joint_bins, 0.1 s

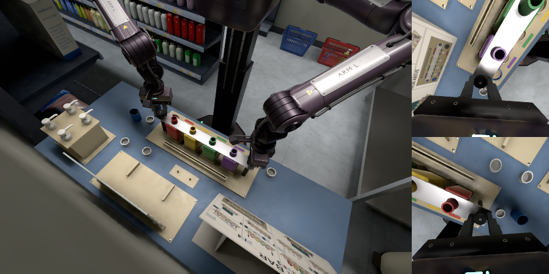R joints 78 27 -104 96 -72 -12 127, 429 -89 125, 0 0 -100, 52 -86 0, 29. L joints 91 60 -121 101 -61 -5 -116, 430 321 125, -1 0 -100, -91 -41 1, 27. Torso joints 890. Base. Camera 765 307 719, -48 -25 -84, -53 85 4

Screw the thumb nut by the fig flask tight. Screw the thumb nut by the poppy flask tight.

125 129 132 128 127 126 147 0 128 128 128 128 128 128 128 0 128 128 128 128
